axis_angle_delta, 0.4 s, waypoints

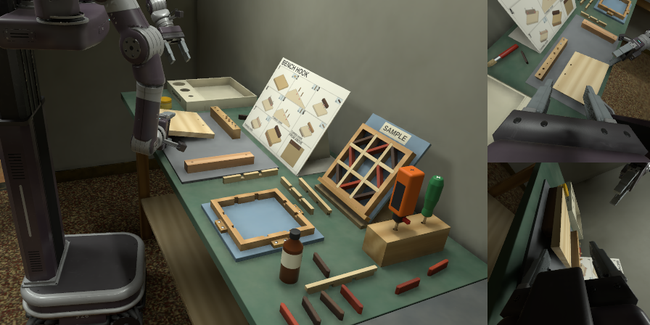R 336 -108 77, 31 93 -18, 16 14 98, 78. L 383 170 238, 36 -56 -75, -83 -56 1, 60. Base. Camera 323 -1449 637, 18 87 -45, 98 -17 6

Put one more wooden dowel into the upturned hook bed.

right position: 0.0 -1.3 5.3; rotation: 0.05 -0.65 0.76 0.5; gripper: 3.8
left position: 0.0 0.0 0.0; rotation: 0.98 -0.06 0.20 0.1
base: 0.0 0.0 0.0
